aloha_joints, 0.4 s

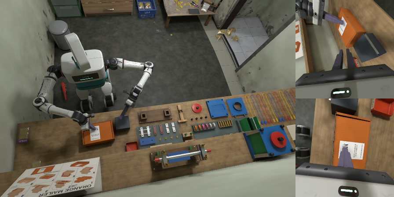R joints 102 19 -88 79 -82 81 -26, 549 -11 856, 18 25 -95, 98 -7 17, 0. L joints 78 77 -60 114 -74 49 -96, 528 221 944, 59 -63 -51, -42 30 -86, 14. Torso joints 166. Base. Camera 927 197 2326, -34 18 -92, 23 97 10
[1.364, 1.345, -1.052, 1.993, -1.293, 0.856, -1.682, 0.11, 1.781, 0.338, -1.528, 1.383, -1.428, 1.408, -0.462, 0.00, 0.166, 0.000, 0.000, 0.000]

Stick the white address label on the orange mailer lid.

[1.364, 1.344, -1.052, 1.991, -1.293, 0.856, -1.683, 0.11, 1.760, 0.280, -1.530, 1.223, -1.431, 1.407, -0.568, 0.00, 0.166, 0.000, 0.000, 0.000]
